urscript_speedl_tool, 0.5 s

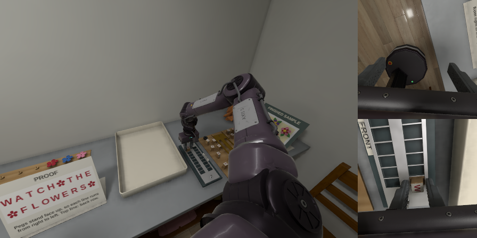R 59 623 576, 0 100 0, -91 0 -41, 30. L -469 373 -33, 0 100 0, -1 0 100, 110. Base. Camera 666, 0 58 82, 100 0 0

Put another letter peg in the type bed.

speedl(in_tool([0.032, -0.088, -0.089, 0.00, 0.00, 0.17]), a=5) # right
rq_move(186) # right
speedl(in_tool([0.000, -0.001, 0.000, 0.00, 0.00, 0.00]), a=5) # left
rq_move(0) # left
set_base([0.000, 0.000, 0.000])
